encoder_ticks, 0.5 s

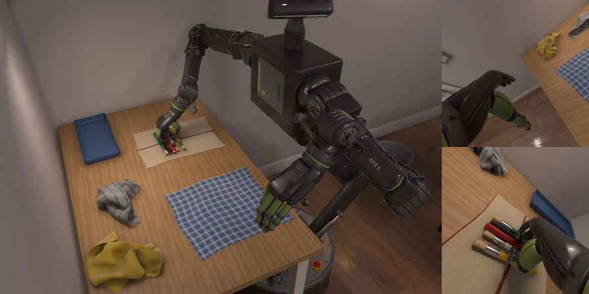R joints 73 76 -107 129 -155 53 -102, 391 -287 793, 1 0 -100, 100 2 1, 7, tips 18 30 107, 19 60 108, 6 45 63, -10 43 56, -22 42 50. L joints -8 70 52 120 81 -102 14, 337 456 1065, 0 0 -100, -100 0 0, 96, tips 15 12 123, 21 -106 124, 4 -106 125, -13 -107 122, -28 -104 102. Torso joints 382. Base. Camera 677 915 1672, -31 -73 -60, -91 42 -4
2880,2914,836,3513,283,2650,886,7,18,30,107,19,60,108,6,45,63,-10,43,56,-22,42,50,1957,2845,2641,3417,2965,892,2211,96,15,12,123,21,-106,124,4,-106,125,-13,-107,122,-28,-104,102,382,0,0,2048

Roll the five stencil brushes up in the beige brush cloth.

2891,2920,842,3520,302,2656,873,16,17,24,107,17,70,108,6,44,69,-10,42,58,-21,39,53,1957,2845,2642,3417,2965,892,2211,96,15,12,123,21,-106,124,4,-106,125,-13,-107,122,-28,-104,102,382,0,0,2048
